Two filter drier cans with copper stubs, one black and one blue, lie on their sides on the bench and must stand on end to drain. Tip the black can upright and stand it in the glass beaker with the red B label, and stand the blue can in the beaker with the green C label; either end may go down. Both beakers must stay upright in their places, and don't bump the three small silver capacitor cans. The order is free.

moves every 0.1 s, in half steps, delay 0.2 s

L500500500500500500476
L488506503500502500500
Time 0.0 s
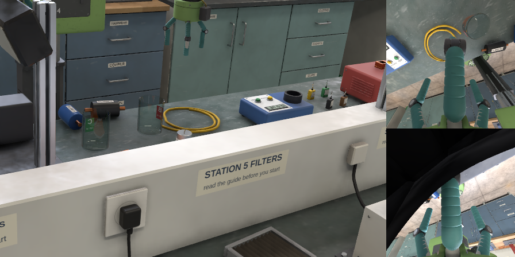C524 R402601597500600500417500444102e342557632 L507618662500600500417500444102e519579729

L466514507500504500460
L440526512500508500468
L416538517500512500468
L401552521500514500500
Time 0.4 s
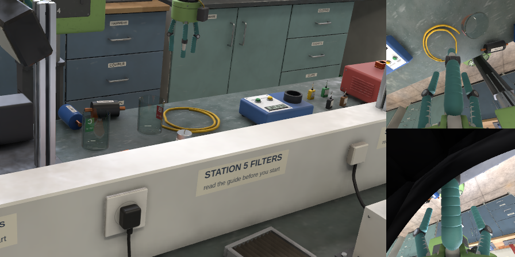C524 R402601597500600500417500444102e342557632 L505619663500600500416500445054e519579729

L392562521500516500500
L392574521500516500500
L396584521502516501500
L405594520501516503500
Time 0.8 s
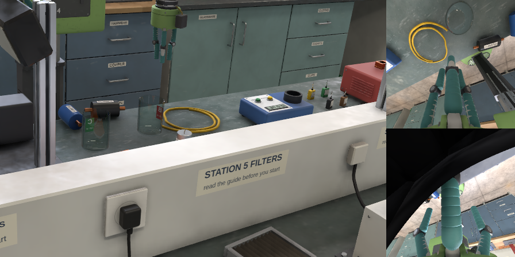C524 R401600597500600500417500444102e342557632 L490627666501600500413500452029e520582728

L414602520501516503500e492542474
L429608516499516502500
L444610512500516500500
L461602509500512500500
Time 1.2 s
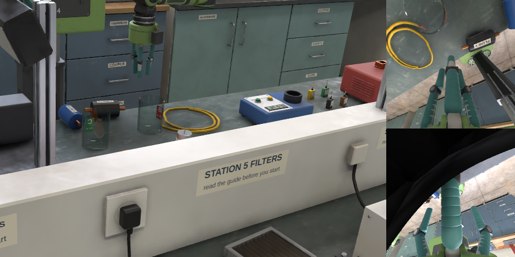C524 R402601597500600500417500444102e342557632 L475642669500600500409500459029e518588724

L478586505
L490562502499504502500
hold
hold
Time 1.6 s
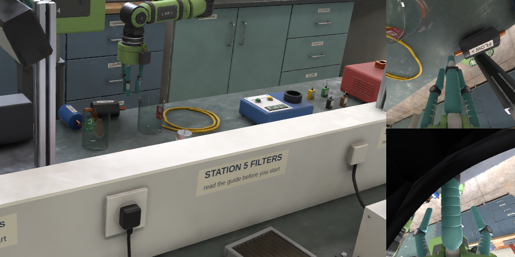C524 R401601597500600500417500444102e342557632 L469657670500600500406501465029e517596721

L500504500
hold
hold
L496516498
L495532498501500498500
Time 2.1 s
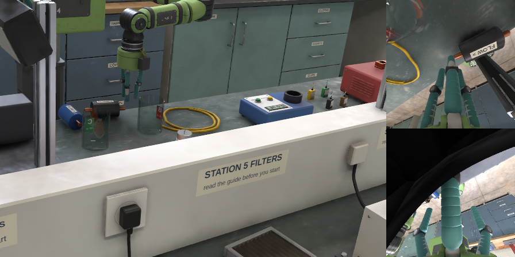C524 R401600597500600500417500444102e342557632 L469660670500600500406500466029e517598721

L491548496
L489550495
L487544494
L486534496
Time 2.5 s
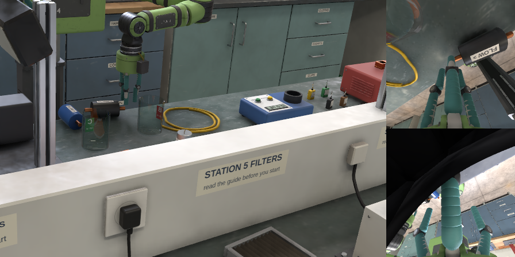C524 R402600597500600500417500444102e342557632 L468664670500600500406500466029e516600720

L490522498
hold
L498504499
L500500500500500500471
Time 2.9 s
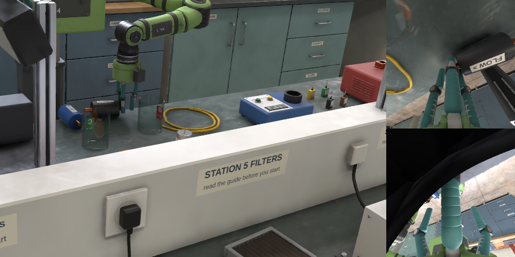C524 R402601597500600500417500444102e342557632 L466670669500600500406501466029e515604718

hold
hold
hold
hold
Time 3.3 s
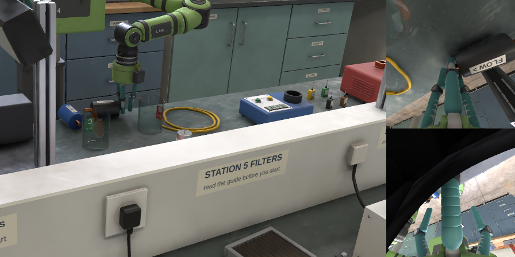C524 R402601597500600500417500444102e342557632 L466670669501600500406501465014e514604718

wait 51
L501492498502500496500
L501482498501500492500
L499470497505500485500
L498458499507500479500e479464460
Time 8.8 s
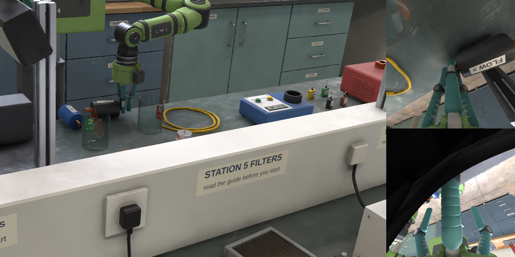C524 R402601597500600500417500444102e342557632 L466670669501600500406501466014e514604718

L498446499511500472500
L498432499513500466500
Re500500500 L498416499514500460500e452430436
L499400497515500458500e440404433
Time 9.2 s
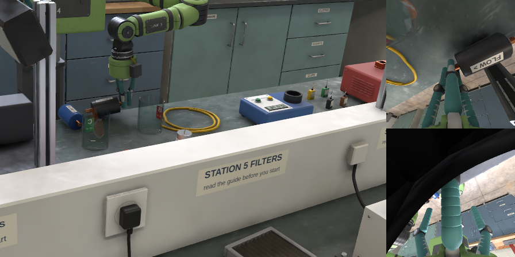C524 R402601597500600500417500444102e342557632 L466665669511599504407511466014e512599713

L502386496515500456500e429368439
L502374495515500456500e420346453
L505372494514500460500e414346467
L507376490512500464500e413358483
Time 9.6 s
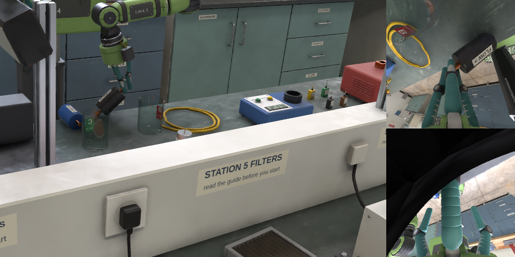C524 R402600597500600500417500444102e342557632 L466651668532594511412534468014e504586702

L509390489511498470500e419380494
L510406487510498474500e429406501
L509436491e451438502
L505464494
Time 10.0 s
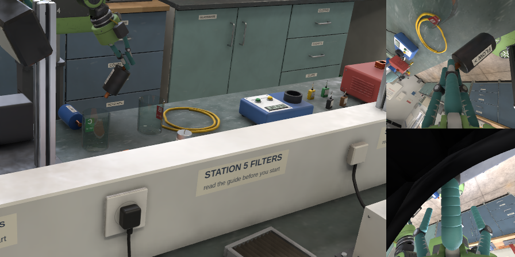C524 R401601597500600500417500444102e342557632 L467632667550584518421554471014e491564698

hold
hold
hold
hold
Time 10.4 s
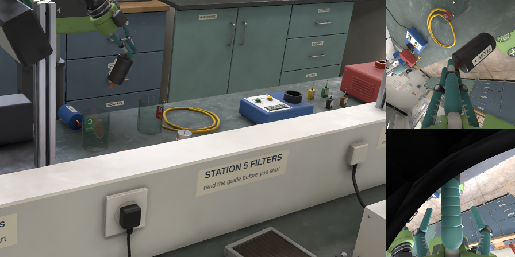C524 R401600597500600500417500444102e342557632 L468625666556580521425560472014e485556699

hold
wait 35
L508484488504500491500e474486495
L518468475507500479500e448474489
L530456459512500468500e419468481
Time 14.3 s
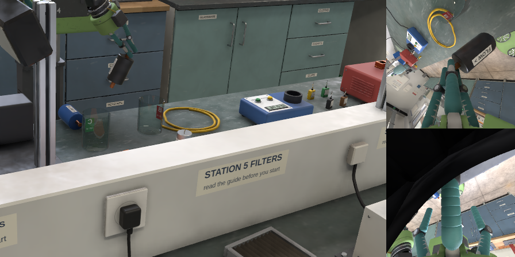C524 R402601597500600500417500444102e342557632 L468624666556580521425560472014e485556699

L537454447513500462500e410478475
L544458437515500458500
L550464433515502456500
L555476433514502460500
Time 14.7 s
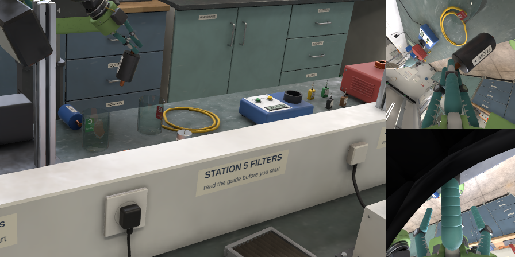C524 R401601597500600500417500444102e342557632 L473619660568568526436573476014e475552696

L558488434511502466500
L557506442
L552522453
L538544469
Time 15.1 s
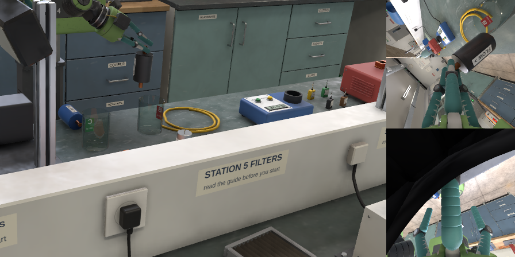C524 R402601597500600500417500444102e342557632 L481615649580551530452586482014e465557690

L523560484
L510572493
L503578497
L501584498e511566481
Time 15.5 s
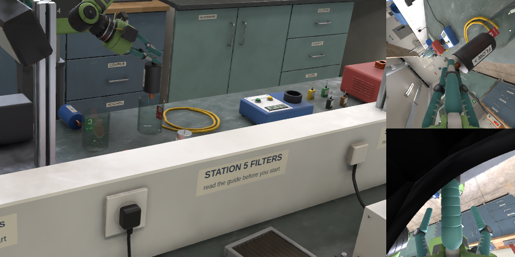C524 R402601597500600500417500444102e342557632 L487622644582548530455588483014e465565686

L500588500e512570483
L499584502500500500500
L499574502
L499558502
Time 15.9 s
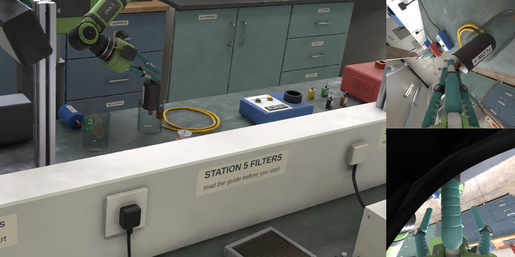C524 R402601597500600500417500444102e342557632 L487635644582548530455588483014e466574684

L497542501500500500510
L500524500500500500507
L500512500
L500506500
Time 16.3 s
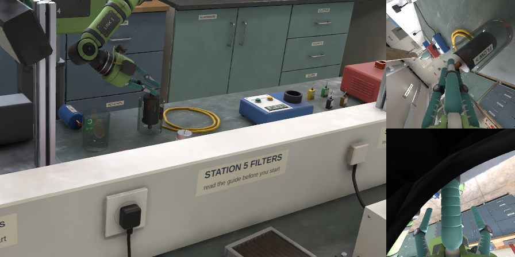C524 R402601597500600500417500444102e342557632 L487644644582548530455588483022e466582682

hold
hold
hold
hold
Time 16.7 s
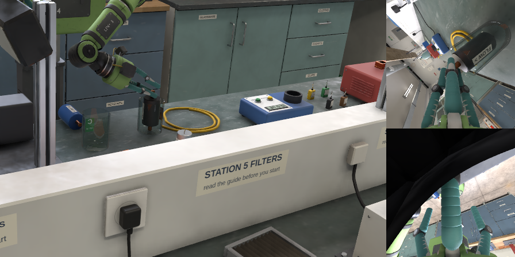C524 R402601597500600500417500444102e342557632 L487645644582548530455588483021e466583682

hold
hold
hold
hold
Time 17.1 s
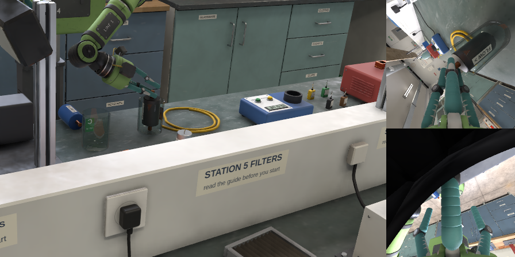C524 R402601597500600500417500444102e342557632 L487645644582548530455588483021e466583682

hold
hold
hold
hold
L492476499500500500508
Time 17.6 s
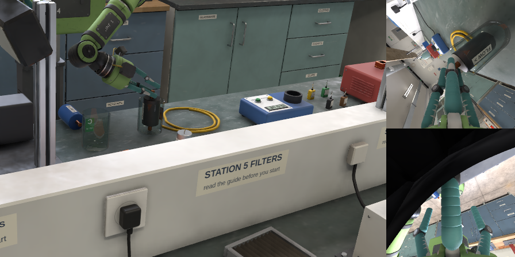C524 R402601597500600500417500444102e342557632 L487645644582548530455588483021e466583682

L482454496499498502500
L468442494491492509500
L459446493483484519500
L451460493475478526500
L445474490473474531500
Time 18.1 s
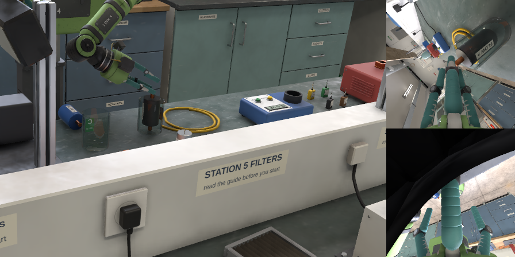C524 R402601597500600500417500444102e342557632 L485640644581549531454587482029e465580682

L439486490472472533500
L433496487470472532500
L430504484470470532500
L427510482469470534500
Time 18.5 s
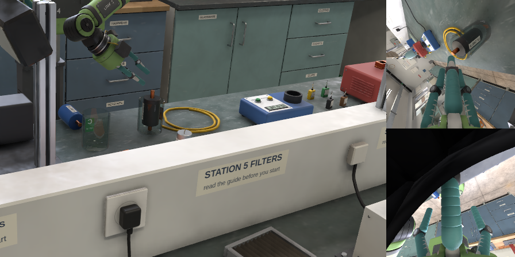C524 R402601597500600500417500444102e342557632 L477635642569565532445576465029e467575683

L425518481469470534500
L424524479471472535500
L422530478469472534500
L421536475469472534500
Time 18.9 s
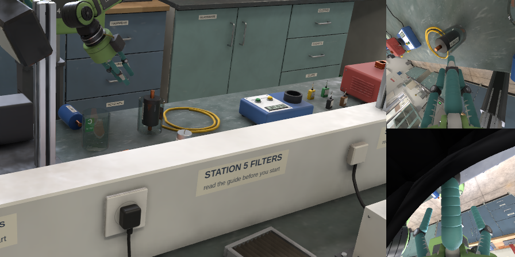C524 R401601597500600500417500444102e342557632 L466636640551581530440558444029e468575684

L423542476469472534500e519510502
L426548475471472535500
L430552475469472534500
L436558477469472534500
